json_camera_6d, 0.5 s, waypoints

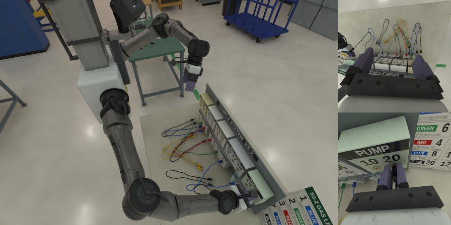R 354 374 722, 88 12 47, 25 71 -66, 15. L 92 -140 803, -22 84 50, -6 -52 85, 94. Base. Camera 1033, -6 -67 -74
{"right": {"position": [0.354, 0.374, 0.722], "rotation": [0.411, -0.695, -0.590, 0.253, 0.709, -0.658], "gripper": 0.015}, "left": {"position": [0.092, -0.140, 0.803], "rotation": [-0.974, -0.156, -0.165, -0.060, -0.522, 0.851], "gripper": 0.094}, "base": [0.000, 0.000, 0.000]}

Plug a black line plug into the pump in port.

{"right": {"position": [0.361, 0.372, 0.721], "rotation": [0.394, -0.696, -0.600, 0.254, 0.710, -0.657], "gripper": 0.000}, "left": {"position": [0.095, -0.141, 0.802], "rotation": [-0.975, -0.154, -0.163, -0.060, -0.522, 0.851], "gripper": 0.094}, "base": [0.000, 0.000, 0.001]}
